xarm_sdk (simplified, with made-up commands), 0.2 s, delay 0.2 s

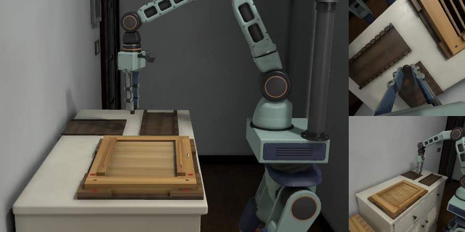R 511 -42 94, 0 0 -100, 38 93 0, 27. Base. Camera 389 1626 480, -1 -97 -25, -100 1 1
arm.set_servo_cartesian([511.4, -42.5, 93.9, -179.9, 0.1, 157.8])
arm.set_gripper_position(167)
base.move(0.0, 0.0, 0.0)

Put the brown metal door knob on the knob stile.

arm.set_servo_cartesian([466.3, 49.3, 94.6, -179.9, 0.0, 165.8])
arm.set_gripper_position(98)
base.move(0.0, 0.1, 0.0)
